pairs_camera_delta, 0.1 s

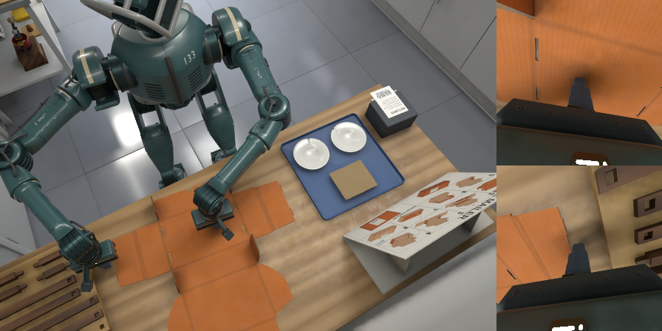R -411 286 1099, 2 45 89, -93 34 -15, 0. L -98 182 1153, 2 46 89, -93 33 -15, 0. Base. Camera 1121, -3 -46 -89

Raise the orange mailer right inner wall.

R: position x=+0 y=+7 z=+12 rotation rx=-0.1 ry=+0.0 rz=+0.0 | L: position x=+0 y=+4 z=+8 rotation rx=+0.0 ry=+0.0 rz=+0.0 grip=+1 | base forward=+0 left=+0 turn_left=+0.0
